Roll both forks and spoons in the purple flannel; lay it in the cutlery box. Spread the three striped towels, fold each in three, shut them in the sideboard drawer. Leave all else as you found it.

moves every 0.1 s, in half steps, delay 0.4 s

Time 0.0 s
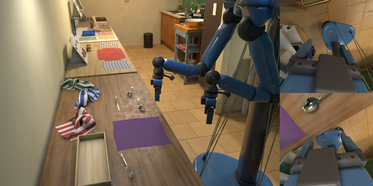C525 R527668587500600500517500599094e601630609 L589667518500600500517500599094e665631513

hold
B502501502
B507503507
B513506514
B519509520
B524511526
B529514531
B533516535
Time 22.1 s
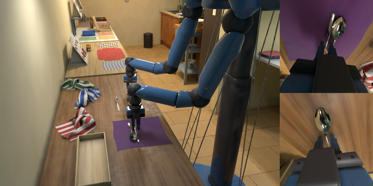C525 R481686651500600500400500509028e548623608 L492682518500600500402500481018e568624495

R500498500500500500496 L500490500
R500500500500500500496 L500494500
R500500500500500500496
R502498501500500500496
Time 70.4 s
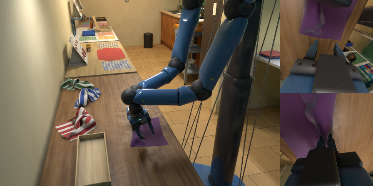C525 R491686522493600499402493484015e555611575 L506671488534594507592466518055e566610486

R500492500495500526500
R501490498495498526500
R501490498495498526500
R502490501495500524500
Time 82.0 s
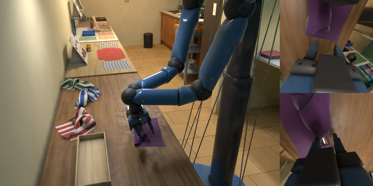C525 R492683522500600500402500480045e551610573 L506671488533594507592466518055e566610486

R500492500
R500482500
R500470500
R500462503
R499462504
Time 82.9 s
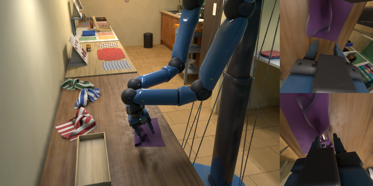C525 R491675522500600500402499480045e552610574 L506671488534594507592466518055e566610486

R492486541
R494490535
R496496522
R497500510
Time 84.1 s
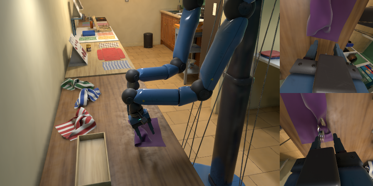C525 R489669534500600500402500481043e555612579 L506672488531595506593468519055e567610486

R512520514500518500500 L488522506495500526500
R507520508500514500500 L493522502497500518500
R504518505500508500500 L497524500
R502516501 L500524500
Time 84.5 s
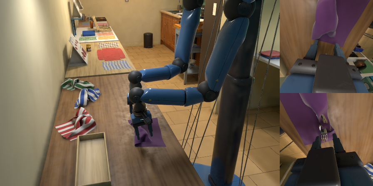C525 R493672538500600500400500493042e559613582 L503676491511599502597489519055e575612487

R502516501 L498522499
R502516501 L500522500
R502514501 L502522501
R500510500 L500518500
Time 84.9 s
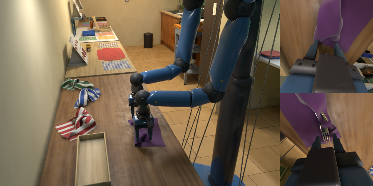C525 R494677539500600500400500502042e561613584 L502681491500600500598500519055e581613487

R500506500 L500512500
R500504500 L500508500
hold
hold
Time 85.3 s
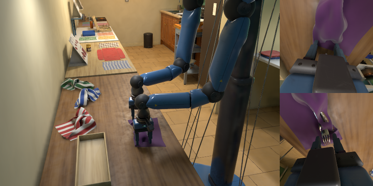C525 R495680540500600500400500502042e561613584 L502686491500600500598500520055e580613487

hold
hold
hold
hold
hold
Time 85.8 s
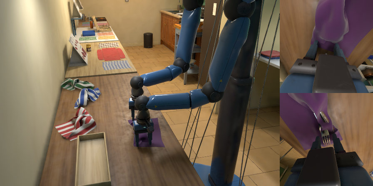C525 R495681540500600500400500502042e561613584 L501687491500600500598500520055e580613487

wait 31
R500500500500500500497
hold
hold
hold
R500500500500500500497
hold
R500500500500500500497
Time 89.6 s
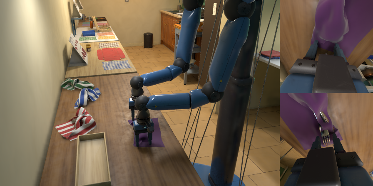C525 R495681540500600500400500502039e561613584 L502687491500600500598500520055e580613487

hold
R501498498500500500497
hold
R500500500500500500497
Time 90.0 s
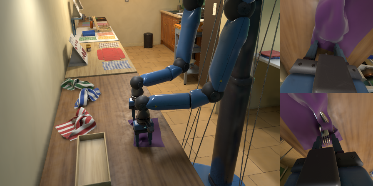C525 R495681540500600500400500502036e561613584 L502687491500600500598500520055e580613487

hold
R500500500500500500497
hold
R500500500500500500497
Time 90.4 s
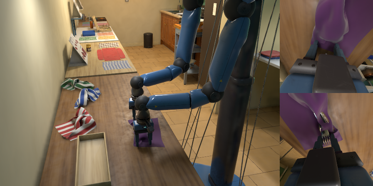C525 R495681539500600500400500502030e561613584 L502687491500600500598500520055e580613487

hold
R500500500500500500497
R500500500500500500497
L500502500
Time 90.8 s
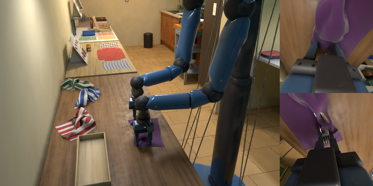C525 R495681540500600500400500502024e561613584 L502687491500600500598500520055e580613487

R500500500500500500497
hold
L500504500
R501502498
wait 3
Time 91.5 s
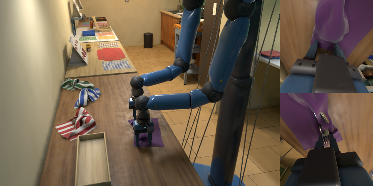C525 R495681540500600500400500502024e561613584 L501687491500600500598500520055e580613487

hold
hold
hold
hold
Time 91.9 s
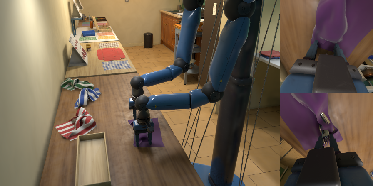C525 R495681539500600500400500502024e561613584 L501687491500600500598500520055e580613487

hold
hold
hold
hold
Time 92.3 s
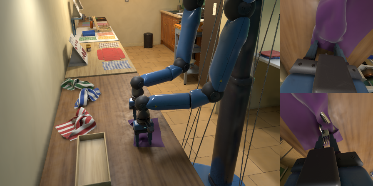C525 R495681539500600500400500502024e561613584 L501687491500600500598500520055e580613487

R499500502
R499498504
R498498509
R499498514
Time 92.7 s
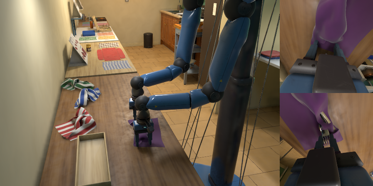C525 R495681539500600500400500502024e561613584 L501687491500600500598500520055e580613487

R500498517
R500496517
R498496519
R500496520
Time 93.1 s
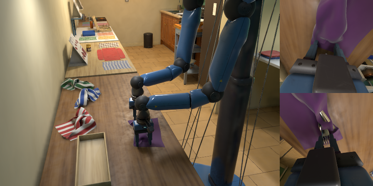C525 R495681541500600500400500502024e562614584 L501687491500600500598500520055e580613487

R500496520
R500496520
R500496520
R501496518
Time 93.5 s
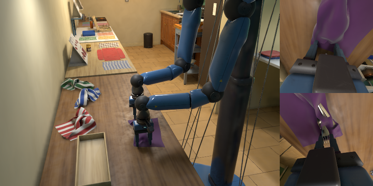C525 R495680546500600500400500502024e563614586 L501687491500600500598500520055e580613487

R498496519
R498496519
R500498520
R500498520
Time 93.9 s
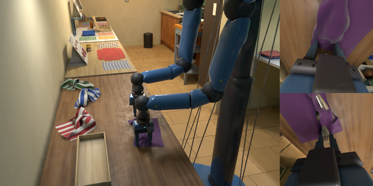C525 R495679550500600500400500502024e565614587 L501687491500600500598500520055e580613487

R500496517
R499496514
R500498510
R501500506
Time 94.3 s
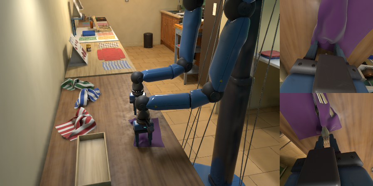C525 R495679554500600500400500502024e567614589 L501687491500600500598500520055e580613487

R500500503
hold
hold
hold
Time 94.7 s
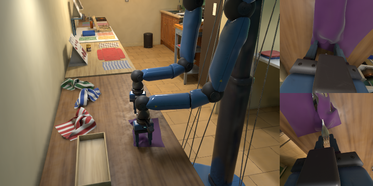C525 R495678557500600500400500502024e568614589 L501687491500600500598500520055e580613487

hold
hold
hold
hold
